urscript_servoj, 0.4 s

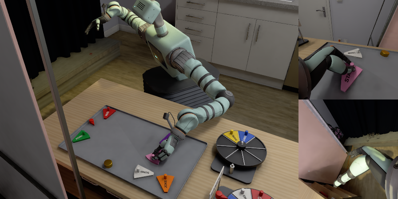R joints 3 91 57 140 -127 90 -67, 470 -287 211, 61 68 -42, 58 -74 -34, 81, tips 13 -10 103, 18 89 104, 3 90 105. L joints -14 69 46 95 81 -51 84, 495 654 27, 68 -31 -67, -42 -91 0, 2, tips 13 -29 105, 13 -50 106, 6 -36 62. Torso joints 89. Base. Camera 824 1358 881, -33 -74 -59, -91 42 -2
servoj([0.0591, 1.5884, 1.0007, 2.4445, -2.2121, 1.5622, -1.1623]) # right
rq_move(0) # right
set_thumb([0.013, -0.010, 0.103]) # right
set_index([0.018, 0.089, 0.104]) # right
set_middle([0.003, 0.090, 0.105]) # right
servoj([-0.2507, 1.2111, 0.8068, 1.6502, 1.4099, -0.8893, 1.4747]) # left
rq_move(250) # left
set_thumb([0.013, -0.029, 0.105]) # left
set_index([0.013, -0.050, 0.106]) # left
set_middle([0.006, -0.036, 0.062]) # left
set_torso([0.089])
set_base([0.000, 0.000, 0.0000])

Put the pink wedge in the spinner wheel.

servoj([-0.2612, 1.2261, 0.8299, 1.6522, 1.4284, -0.9082, 1.4840]) # left
rq_move(255) # left
set_thumb([0.014, -0.043, 0.100]) # left
set_index([0.015, -0.035, 0.100]) # left
set_middle([0.006, -0.036, 0.058]) # left
set_base([0.000, 0.000, 0.0002])
